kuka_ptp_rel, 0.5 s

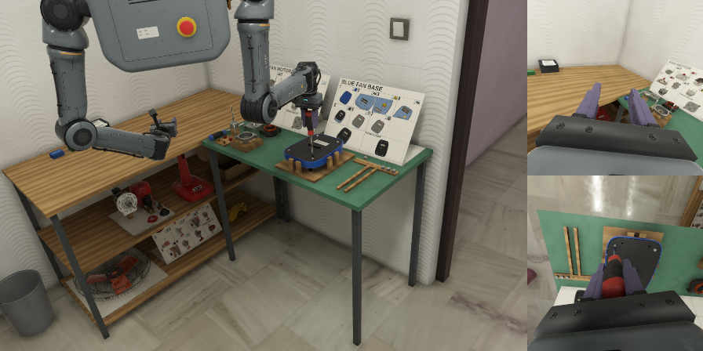R joints -8 -8 39 105 -13 -94 11, 304 -434 232, 0 0 -100, 61 79 0, 30. L joints -5 18 -55 80 52 9 -155, 458 119 272, 99 -8 -6, -8 -100 0, 50. Torso joints 745. Base. Camera -1214 -107 933, 86 -7 -51, -14 -98 -11

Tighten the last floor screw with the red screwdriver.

R: PTP_REL {A1 4.10, A2 -1.11, A3 8.49, A4 -2.05, A5 -29.29, A6 -0.80, A7 -39.17}
R: GRIP(0.3)
L: PTP_REL {A1 0.00, A2 -0.03, A3 0.00, A4 -0.10, A5 0.00, A6 0.05, A7 0.05}
